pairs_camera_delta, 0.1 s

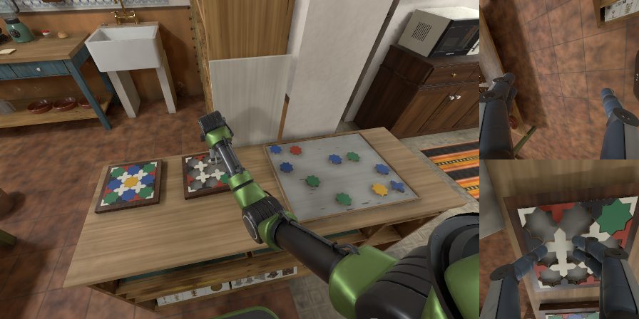R -108 -11 879, 0 70 72, 24 70 -68, 37, tips 0 -27 145, 12 27 147, -12 28 146. L -509 615 587, -44 58 69, 89 37 26, 126, tips 0 75 145, 12 -74 147, -12 -74 146. Base. Head -12 47. Camera 1499, 0 -68 -73

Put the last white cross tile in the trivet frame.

R: position x=-1 y=+5 z=+5 rotation rx=+0.2 ry=-0.1 rz=-0.2 grip=-15 thumb thumb_x=+0 thumb_y=+11 thumb_z=-3 index index_x=+0 index_y=-10 index_z=-3 middle middle_x=+0 middle_y=-9 middle_z=-2 | L: position x=+0 y=+0 z=+0 thumb thumb_x=+0 thumb_y=+0 thumb_z=+0 index index_x=+0 index_y=+0 index_z=-1 middle middle_x=+0 middle_y=+0 middle_z=+0 | base forward=+0 left=+0 turn_left=+0.0
